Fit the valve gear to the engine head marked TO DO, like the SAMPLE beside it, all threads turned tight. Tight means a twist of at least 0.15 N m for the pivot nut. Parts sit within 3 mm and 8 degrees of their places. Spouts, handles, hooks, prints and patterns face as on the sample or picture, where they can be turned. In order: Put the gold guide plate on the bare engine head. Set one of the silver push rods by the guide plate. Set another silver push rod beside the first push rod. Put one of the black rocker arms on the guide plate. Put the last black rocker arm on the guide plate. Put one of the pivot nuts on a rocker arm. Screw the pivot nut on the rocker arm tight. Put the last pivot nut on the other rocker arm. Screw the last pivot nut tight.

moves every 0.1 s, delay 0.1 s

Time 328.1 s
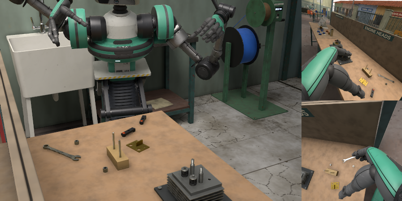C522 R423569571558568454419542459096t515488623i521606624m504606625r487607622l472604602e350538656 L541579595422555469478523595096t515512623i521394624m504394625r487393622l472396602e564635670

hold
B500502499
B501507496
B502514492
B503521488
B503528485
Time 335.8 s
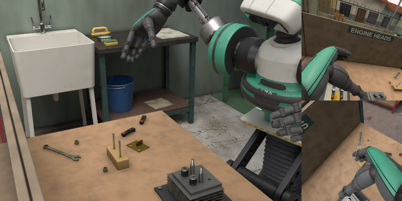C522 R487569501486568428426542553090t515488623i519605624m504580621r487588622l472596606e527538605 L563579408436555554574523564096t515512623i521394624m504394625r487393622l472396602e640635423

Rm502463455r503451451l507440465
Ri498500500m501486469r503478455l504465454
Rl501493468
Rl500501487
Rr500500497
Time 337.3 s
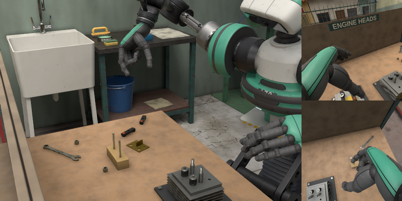C522 R485587510530584454406535503033t515513625i515579626m506543575r490540566l479539560e518557612 L553602411455582536589540522096t515512623i521394624m504394625r487393622l472396602e640638426

R497528510511469506500t500509500i500488500 L483535506477514497500
R498528510510469507500t500509500i500487500 L483535506477513497500
R499528510510468508500t500510500i500494500 L484532506479512498500
R499527511509468508500t500501499i500497499 L486529505481511498500
R499527511508468510500t501514496i502484495m500501498r500500499l500500499 L489522504486509498500
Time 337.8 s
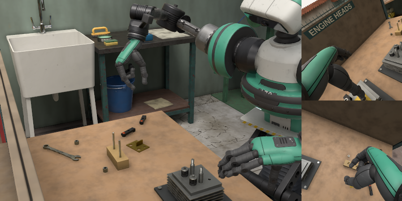C522 R484601516536593489414528457013t515526625i516565626m506543575r490540566l479539560e515565613 L545620414464593512592537486096t515512623i521394624m504394625r487393622l472396602e641639427

R500528511507468510500t500503500i500498500m500501500r499500500l499500500 L493515503490506499500e498502502
R501529511505469511500l499500500 L497507502495503500500
R502529512504469511500t500502500i500499500m501500500l501500500 L499503501498501500500
R502528512503468512500t500500501i499503500l501500500
R502528513502468512500r501500500
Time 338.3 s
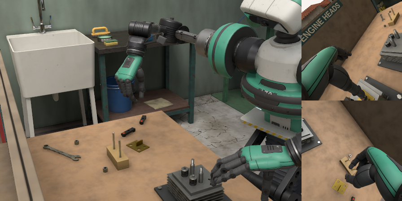C522 R484616523517598513445520419005t516532624i516559624m507544574r490540566l479539560e514583616 L543624414466594505591535477096t515512623i521394624m504394625r487393622l472396602e641639428

R501528513501468512500i499504501e509565502
R502529514500468512500t500499500m499500500e516560501 L500499500
R502529515499468512500e523553502
R502529516497469512500e528549501
R501528516496468512500
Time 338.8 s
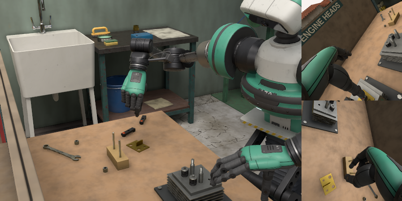C522 R483631530488599512493511401009t515530625i515563625m506544574r491540566l479539560e523613616 L543624414466594505591535478096t515512623i521394624m504394625r487393622l472396602e641639428

R501530516495468511500
R501529516494468510500
R500529517493468509500
R500529517492469509500
R499530517492470508500
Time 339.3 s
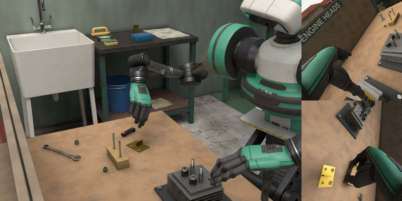C522 R483645538470595488545503411009t515530625i515563625m506544574r491540566l479539560e539628617 L543624414466594505591535478096t515512623i521394624m504394625r487393622l472396602e641639428

R499528514493474506500
R499525511494480504500
R499519507496487503500
R499513504498493501500
R500507501500497500500
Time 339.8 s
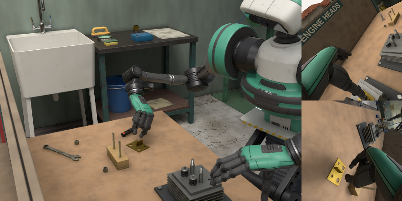C522 R483657542470591470570500429009t515530625i515563625m506544574r491540566l479539560e544631616 L543624414466594505591535478096t515512623i521394624m504394625r487393622l472396602e641639428

hold
hold
hold
hold
R500503500500499501500
R500507500
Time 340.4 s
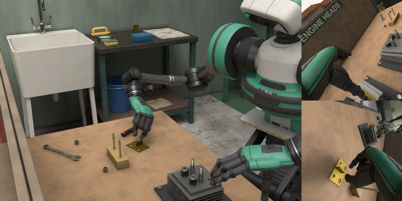C522 R483658542470591470571500430009t515530625i515563625m506544574r491540566l479539560e543631616 L543624414466594505591535478096t515512623i521394624m504394625r487393622l472396602e641639428

R501509500500498500500
R501509499
R501512499
R500514500t500504500i500498500
R500512500t500506500i501496500
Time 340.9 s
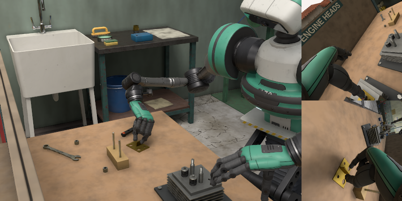C522 R483664542471591469572500431008t515531625i515563625m506544574r491540566l479539560e544632616 L543624414466594505591535478096t515512623i521394624m504394625r487393622l472396602e641639428

R500507500t500506500i501495500
Rt500506500i500495500
Rt500506500i500495500
Rt500501500i500494500
Rt501504499i501496499
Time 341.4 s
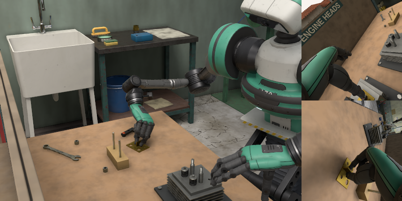C522 R483665542471590469572500431000t514536625i516558626m506544574r491540566l479539560e545633615 L543624414466594505591535478096t515512623i521394624m504394625r487393622l472396602e641639428

Rt501509497i501492497m500500498r500501498l500500498
Rm500500497r500500497
Rt501510497i501494498m500500497l501500497
Rm500500497r499500497
Rt501508498m500500497l501501497
Rm500500497r500500497
hold
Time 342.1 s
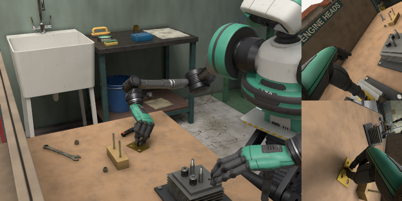C522 R483665542471591469572500431000t515539625i516554625m506544568r490540560l479540555e545633615 L543624414466594505591535478096t515512623i521394624m504394625r487393622l472396602e641639428

Rm500500497r500501497l500500498
hold
R500499500
R500495500m500500498r500501499l500501499
R501489499t501506498
R502483497t501504499i501496499m501500500r500501500l500501500
R506479491500501501500m500500502r500500502l500500501
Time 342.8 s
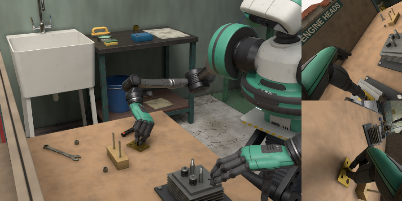C522 R483663541471591469572500431000t515539625i516554625m506544565r490542558l478541552e544632616 L543624414466594505591535478096t515512623i521394624m504394625r487393622l472396602e641639428

R511475484500502500500l500500502
R517474475500504500500m500500502
R521474468500505500500t500506498i500495498
R525475462500505500500t501507498i501494498
R527475458499506500500t501508498i501493498m500500499l501500499
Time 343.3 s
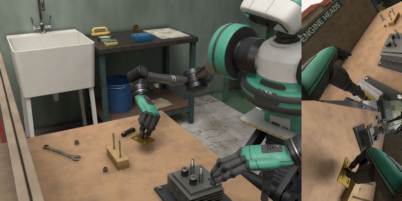C522 R491650530469591472568501427000t515539625i516554625m507544567r490542560l478541554e540631615 L543624414466594505591535478096t515512623i521394624m504394625r487393622l472396602e641639428

R529476456499506500500r500500499
R530476456499506500500i501492497m500500498r499501498
R530476456499506500500t501508497l500500499
R529476455499506500500i501493497
R529477455499506500500
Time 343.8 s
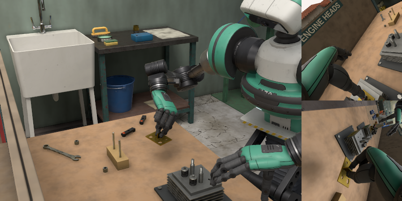C522 R505639508465591475560501420000t515539625i517554625m507544565r490542558l478541553e524626609 L543624414466594505591535478096t515512623i521394624m504394625r487393622l472396602e641639428

R529478455499506499500e462499456
R530480454499506499500e469511442
R531483453499506500500e476516432
R531487453499506500500e484515429
R530491454500506500500e491511430
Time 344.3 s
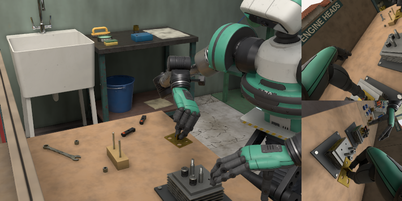C522 R519629485463591479551501414000t515539625i517554625m507544565r490542558l478541553e509630580 L543624414466594505591535478096t515512623i521394624m504394625r487393622l472396602e641639427

R527497459500506500500
R524503465499505500500
R518507474499504500500
R512508482
R506507490
